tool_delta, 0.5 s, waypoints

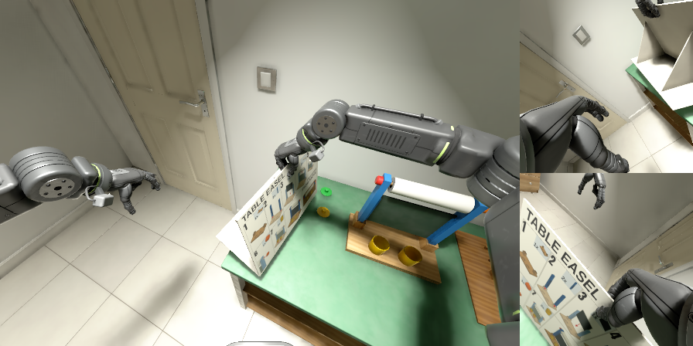R 77 398 398, 9 99 -5, -89 10 44, 0, tips 13 32 104, 17 43 106, 4 41 106, -10 39 103, -23 39 91. L -298 401 309, 0 100 0, -34 0 -94, 68, tips 13 1 105, 20 -80 106, 5 -80 105, -9 -34 55, -18 -33 50. Base. Head 0 45. Camera 732, 0 71 71, 100 0 0

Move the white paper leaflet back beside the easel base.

R531496499500502512500t501521491i500496498m500496497r500498499l500500500 L500500500500500500501t500500500i500500500m500500500r500500500l501500500 B500500500 E499500
